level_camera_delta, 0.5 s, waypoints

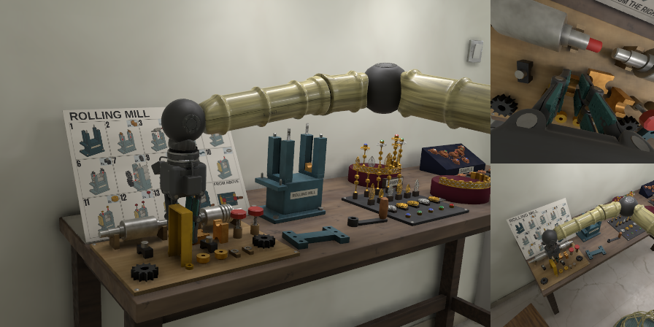R -115 368 980, 0 100 0, 83 0 56, 18. Base. Camera 400, 1 22 98, 100 -4 0

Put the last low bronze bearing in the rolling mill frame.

R502476503500500500482 B500500500
